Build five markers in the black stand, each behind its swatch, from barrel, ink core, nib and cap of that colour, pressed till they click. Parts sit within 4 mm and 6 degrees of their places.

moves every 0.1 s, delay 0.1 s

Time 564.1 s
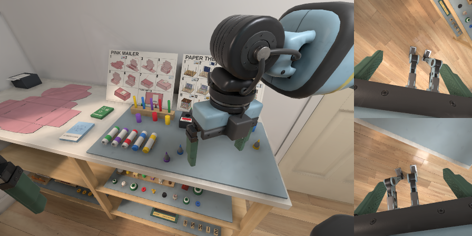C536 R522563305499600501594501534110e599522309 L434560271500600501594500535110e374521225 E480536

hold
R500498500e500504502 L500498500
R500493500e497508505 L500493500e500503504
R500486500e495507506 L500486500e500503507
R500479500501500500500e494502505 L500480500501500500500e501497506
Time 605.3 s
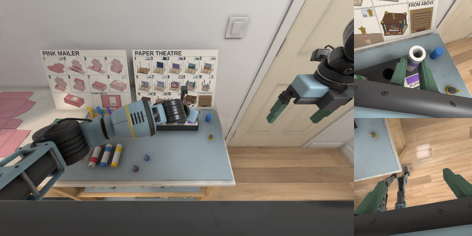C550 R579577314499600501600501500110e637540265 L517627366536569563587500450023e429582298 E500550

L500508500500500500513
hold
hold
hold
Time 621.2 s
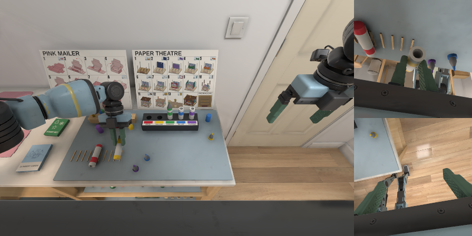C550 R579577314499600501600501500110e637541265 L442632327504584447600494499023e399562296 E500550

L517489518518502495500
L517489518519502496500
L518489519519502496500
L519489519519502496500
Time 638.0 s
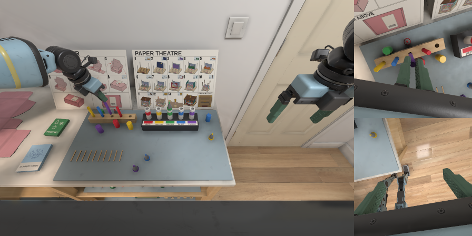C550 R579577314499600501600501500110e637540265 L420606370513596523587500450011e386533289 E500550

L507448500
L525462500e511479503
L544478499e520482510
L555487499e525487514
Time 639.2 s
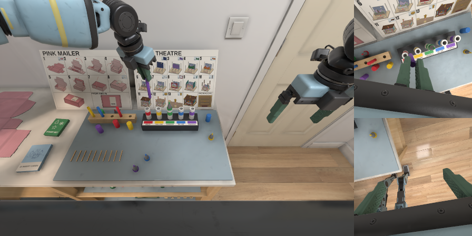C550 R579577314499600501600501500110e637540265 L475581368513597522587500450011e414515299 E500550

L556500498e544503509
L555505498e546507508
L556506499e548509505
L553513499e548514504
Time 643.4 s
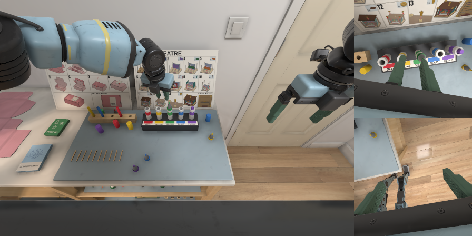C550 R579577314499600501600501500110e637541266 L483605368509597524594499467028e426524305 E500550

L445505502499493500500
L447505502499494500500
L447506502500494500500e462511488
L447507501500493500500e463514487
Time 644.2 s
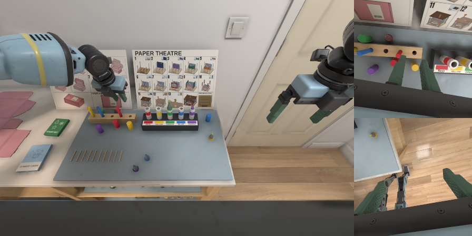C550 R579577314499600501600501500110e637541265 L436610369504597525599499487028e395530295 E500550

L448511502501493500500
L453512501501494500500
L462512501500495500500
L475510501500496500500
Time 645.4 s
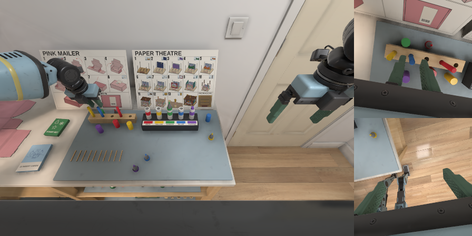C550 R579577314499600501600501500110e637540265 L408620370500597526600500500028e384538288 E500550

L500508500
hold
hold
L500500500500500500481
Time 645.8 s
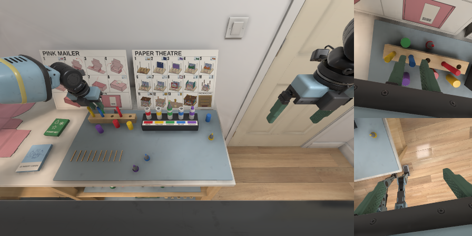C550 R579577314499600501600501500110e637540265 L408622370500597526600500500028e384540288 E500550

L500500500
hold
hold
L500497500
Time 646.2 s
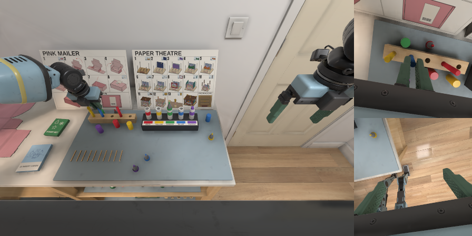C550 R579577314499600501600501500110e637541265 L408622370500597526600500500011e384540288 E500550

L500484500
L500468500
L500455500
L503450500e497477494
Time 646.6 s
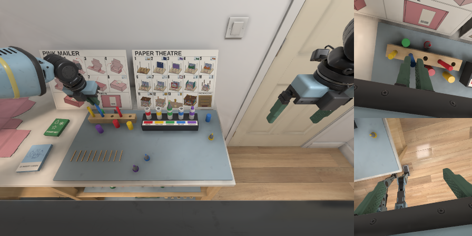C550 R579577314499600501600501500110e637540265 L408613370500597526600500500011e383537287 E500550

L516456500e503478498
L531465499e510480504
L542473499
L547478499
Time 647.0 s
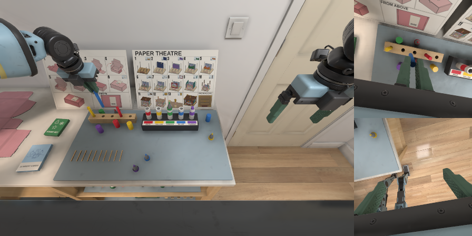C550 R579577314499600501600501500110e637541266 L417595369500597526600500500011e384528286 E500550

L550481499
L551481499e526486514
L552482498e529485514
L551484498e530486513
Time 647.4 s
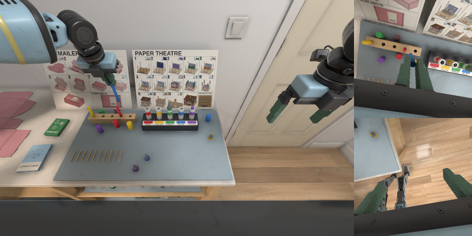C550 R579577314499600501600501500110e637541266 L439587369500597526600500500011e394522292 E500550

L552486498
L552488498
L553488499
L553491499e539494511
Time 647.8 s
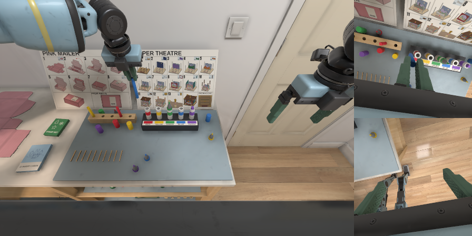C550 R579577314499600501600501500110e637540265 L461581368500597526600500500011e407517297 E500550

L553494498e542494510
L553496498
L554501498
L553508499
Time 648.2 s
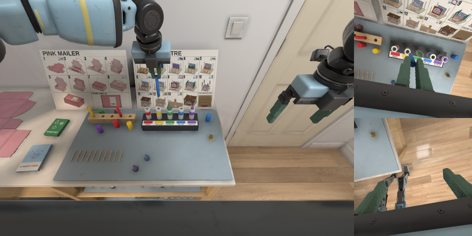C550 R579577314499600501600501500110e637540266 L484578367500597526600500500011e425516302 E500550

L547519499
L540528499e537516504
L526532499
L513530499
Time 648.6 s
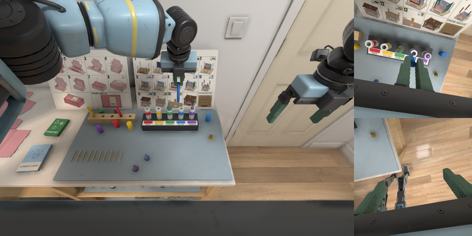C550 R579577314499600501600501500110e637541266 L503588367500597525600500500011e443522305 E500550

L504520500
hold
hold
hold
L500502499
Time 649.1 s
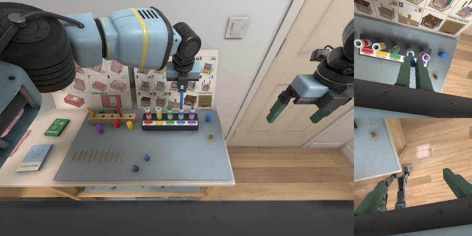C550 R579577315499600501600501500110e637541266 L505594367500597526600500500011e446527306 E500550

L499504500
L499507500
L500510500
L500519500
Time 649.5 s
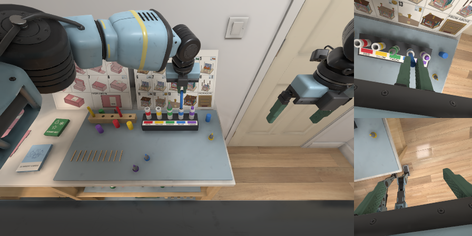C550 R579577315499600501600501500110e637541266 L505596367501597526600500500011e446527306 E500550

L500527500
L500534500e505516502
L500537499e506517502
L501532499
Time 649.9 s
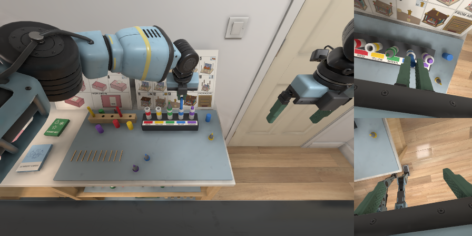C550 R579577315499600501600501500110e637541266 L505607367500597526600500500011e447533307 E500550

L500525500
L500514501
L500509500
hold
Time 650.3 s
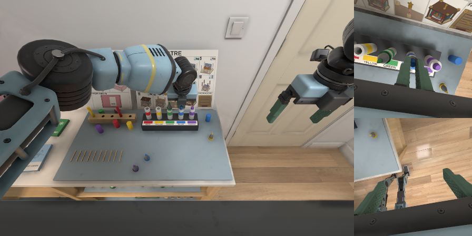C550 R579577314499600501600501500110e637540265 L505618367500597526600500500011e448539307 E500550

hold
hold
hold
L500500500500500500517
hold
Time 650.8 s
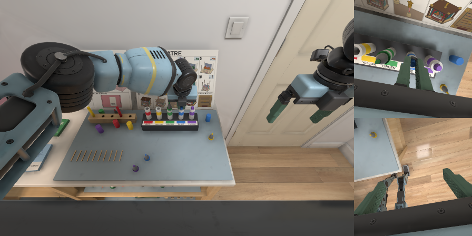C550 R579577314499600501600501500110e637541266 L505619367500597526600500500011e449540307 E500550

hold
hold
L500497500
L499485500
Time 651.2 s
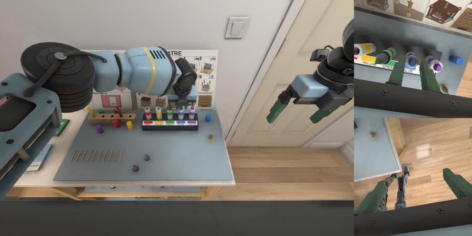C550 R579577314499600501600501500110e637541265 L505619367500597526600500500028e449540307 E500550

L496470500
L488460500e485473499
L479458501e478470498
L467464502e468474497
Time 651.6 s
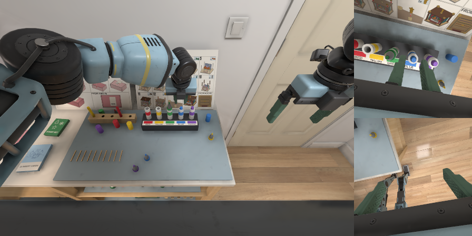C550 R579577314499600501600501500110e637541265 L503608367500597526600500500028e445533307 E500550

L458475501e461481496
L451482502e458485494
L449490501e457491493
L448496502e459495492
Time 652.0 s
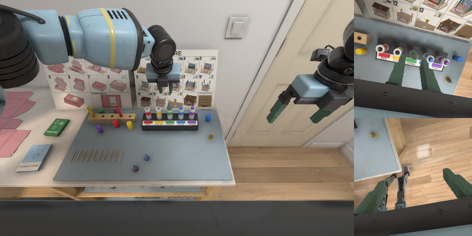C550 R579577314499600501600501500110e637541265 L486595367501597526600500500028e429523305 E500550

L448502501e461499491
L447503502e462500489
L448508501
L449510502
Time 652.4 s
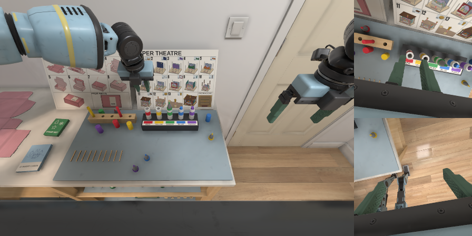C550 R579577314499600501600501500110e637540265 L464595368501597526600499500028e411522300 E500550

L449510502
L449512502e472507487
L449513502e474507486
L451514502e476509487
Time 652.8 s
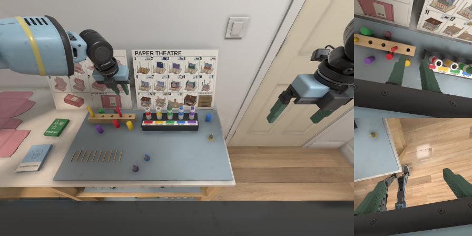C550 R579577314499600501600501500110e637540265 L441600368500597526600500500028e397526295 E500550

L450517501e477512487
L450518501e479513488
L451516502e482511488
L451520501
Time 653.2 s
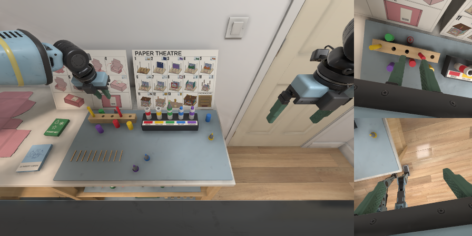C550 R579577314499600502600501500110e637540265 L420606369501597526600499500028e387530289 E500550

L455519502
L462519502
L471516501
L485509501
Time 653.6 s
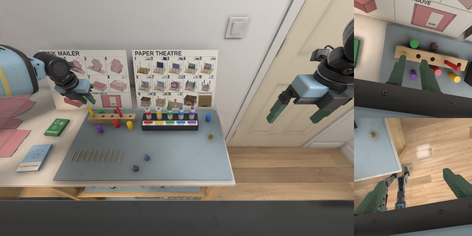C550 R579577314499600501600501500110e637541265 L400615370500597526600500500028e381537285 E500550

hold
hold
hold
L501504499
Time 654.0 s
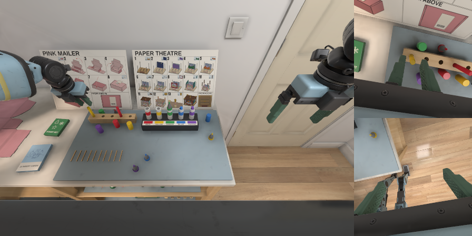C550 R579577314499600501600501500110e637541265 L397617370500597526600500500028e380539285 E500550

L501509499
L501513499
L500513500
L500508500
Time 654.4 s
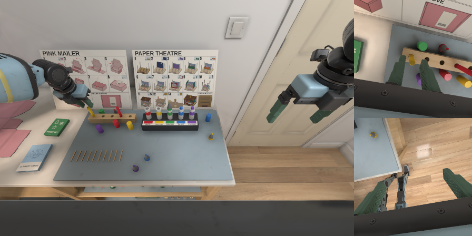C550 R579577314499600501600501500110e637541265 L397620370500597526600500500028e381540285 E500550

hold
L500500500
L500500500500500500481
hold
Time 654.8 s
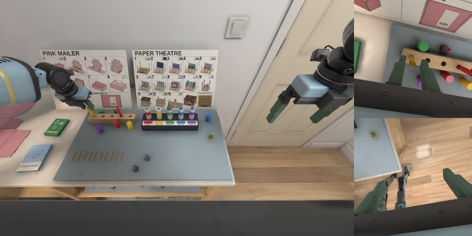C550 R579577314499600501600501500110e637541266 L397622370500597526600500500028e381541285 E500550

L500500500
hold
L500492500e500493499
L500477500e498486497
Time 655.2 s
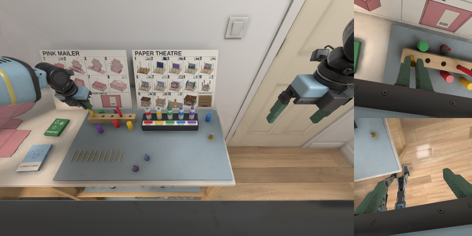C550 R579577314499600501600501500110e637541265 L397622370500597526600500500011e381541285 E500550

L500461500e496480495
L500453499
L507453500
L521460500
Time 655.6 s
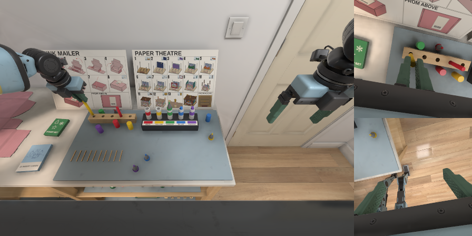C550 R579577314499600501600501500110e637541265 L397608369500597526600500500011e379534283 E500550

L536471499
L546482498e514485510
L551490498e518487513
L553494498e521490515
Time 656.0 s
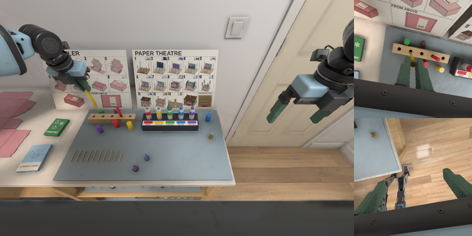C550 R579577314499600501600501500110e637540265 L410594369500597526600500500011e382527284 E500550

L553495498e523492516
L553497498e525492516
L553498498e527493516
L554498498e530493516
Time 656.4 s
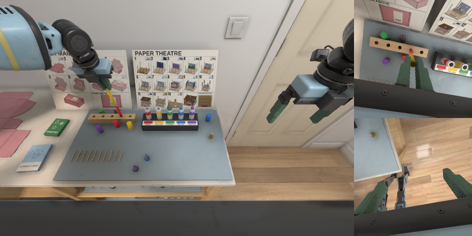C550 R579577314499600501600501500110e637541265 L433592368500597526600500500011e392523291 E500550

L553498498
L553500498
L553501498
L552502498e537499513
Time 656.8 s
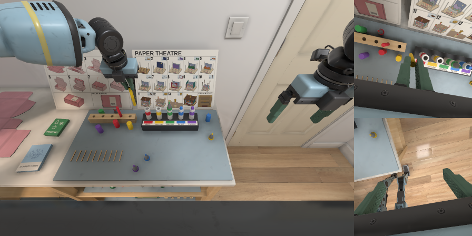C550 R579577314499600501600501500110e637540265 L456592367500597526600500500011e406521298 E500550

L547504498e535500511
L538506499e530503509
L526506499
L511502500
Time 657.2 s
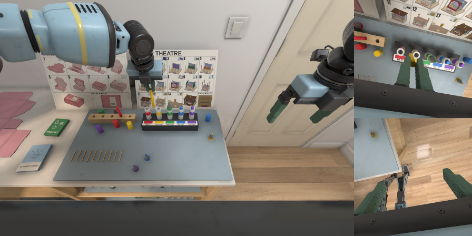C550 R579577314499600501600501500110e637541266 L476594367500597526600500500011e420522303 E500550

hold
L499500500
hold
L500500500
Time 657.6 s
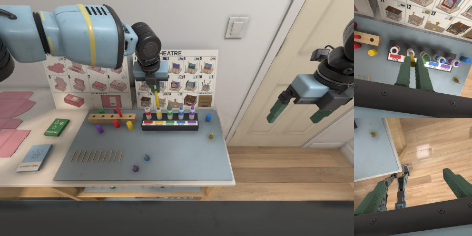C550 R579577314499600501600501500110e637540265 L479594367500597526600500500011e423522304 E500550

L500502500
L499505501
L499508500
L500514500
L500523500
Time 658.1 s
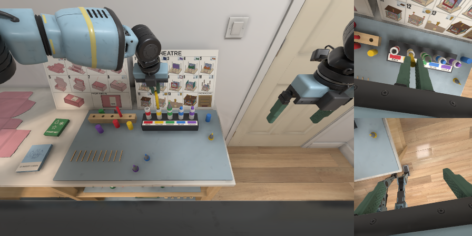C550 R579577314499600501600501500110e637540265 L479596367501597526600499500011e422523304 E500550

L500531500
L500536500e506517505
L500535500
L500529500
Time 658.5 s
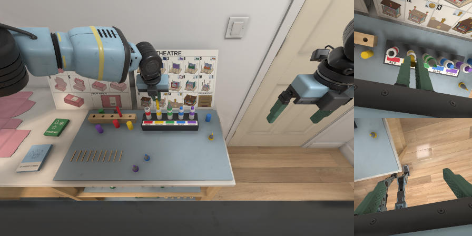C550 R579577314499600501600501500110e637540265 L479610367500597526600500500011e424531306 E500550

L500520500
L500512500
L500506500
hold
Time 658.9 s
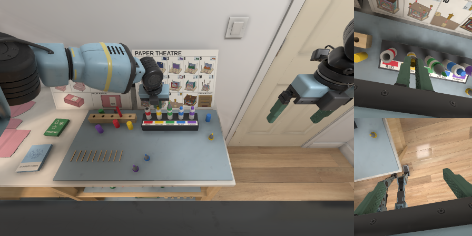C550 R579577314499600501600501500110e637540265 L479618367500597526600500500011e425535306 E500550

hold
hold
L500500500500500500517
hold
hold
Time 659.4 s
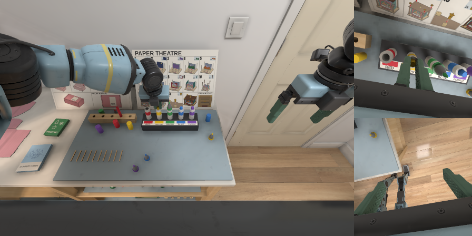C550 R579577314499600501600501500110e637540265 L479618367500597526600500500015e425535306 E500550

hold
L499492500
L496479500
L485472501e486481495
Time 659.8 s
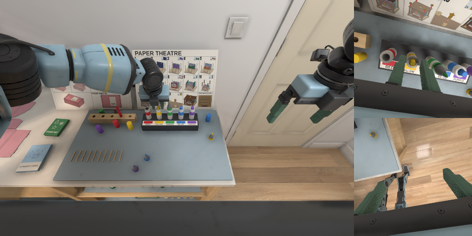C550 R579577314499600501600501500110e637540265 L479617367500597526600500500028e425535306 E500550

L468476502e475483492
L456486503e467490490
L451496504e465497489
L449504504e466503489
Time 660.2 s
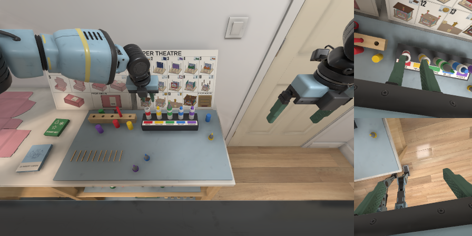C550 R579577314499600501600501500110e637540266 L467608368500596526600500500028e415528303 E500550

L449507504e468505488
L451511503e471508488
L452514503e475509489
L458516503
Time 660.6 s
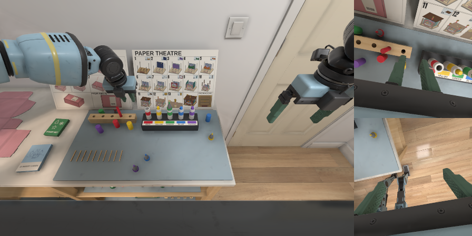C550 R579577314499600501600501500110e637540265 L445610369501597526600499500028e401530298 E500550

L467516503
L479513501
L491506501
hold
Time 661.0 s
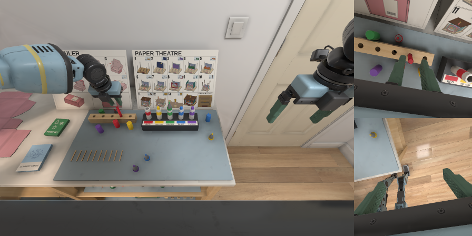C550 R579577314499600501600501500110e637541265 L431617370500597526600500500028e394535295 E500550

L501499500
hold
L500502500
L502506499
